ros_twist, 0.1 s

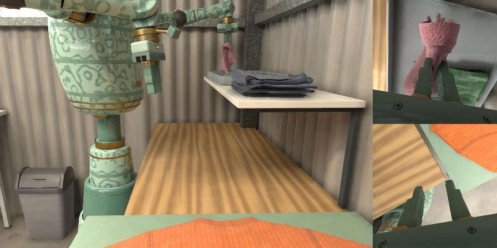R 343 -351 1147, 14 -1 -99, -4 -100 1, 32. L 433 643 1297, 5 0 -100, 97 25 5, 9. Base. Camera 606 -1060 1229, -23 94 -23, 97 24 0

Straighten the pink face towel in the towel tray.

right_twist: {linear: {x: 0.000, y: 0.000, z: 0.000}, angular: {x: 0.00, y: 0.00, z: 0.00}}
right_gripper: {position: 0.032}
left_twist: {linear: {x: -0.093, y: -0.023, z: 0.023}, angular: {x: -0.01, y: 0.03, z: -0.01}}
left_gripper: {position: 0.005}
cmd_vel: {linear: {x: 0.000, y: 0.000}, angular: {z: 0.00}}
